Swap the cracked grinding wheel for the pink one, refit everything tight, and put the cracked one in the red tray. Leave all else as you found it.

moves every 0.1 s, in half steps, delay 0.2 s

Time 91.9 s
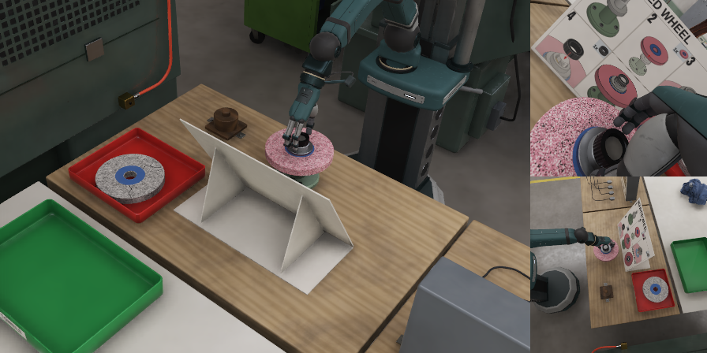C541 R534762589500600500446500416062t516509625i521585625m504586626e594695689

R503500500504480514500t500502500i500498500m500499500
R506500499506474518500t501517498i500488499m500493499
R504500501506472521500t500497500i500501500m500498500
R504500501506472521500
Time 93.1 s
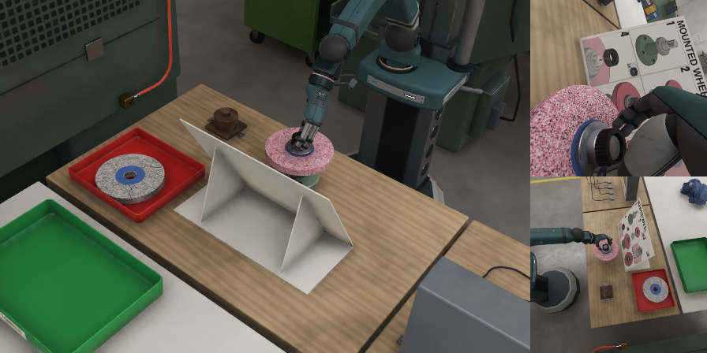C541 R535763590461592502493499400053t515512624i521581625m504581625e598692691

hold
hold
Rt500510500i500490500m500491500
Rt500513500i500488500m500488500
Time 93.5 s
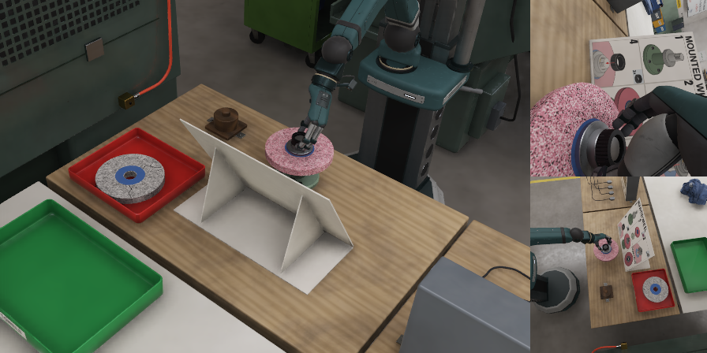C541 R535762589456590500499500400053t515512624i521581625m504581625e598691692

Rt500512500i500488500m500488500
Rt501506499i500497499m500500499
Rt502522495i499488497m500496498
Rt504536488i499479493m500491496
R498500499501504496500t504538486i499476492m500489496
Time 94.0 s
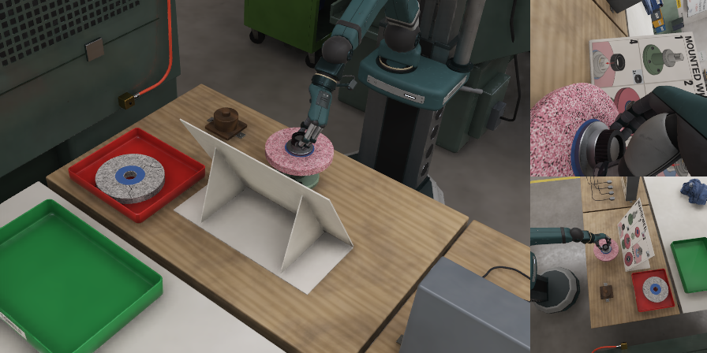C541 R535762589456590500499500400041t515517625i521573626m504573626e598691692

R497498497500514487500t504540485i499472491m501485496
R496498499498522480500
R494496498498526477500
R493496499496526476500i499474492m500486496
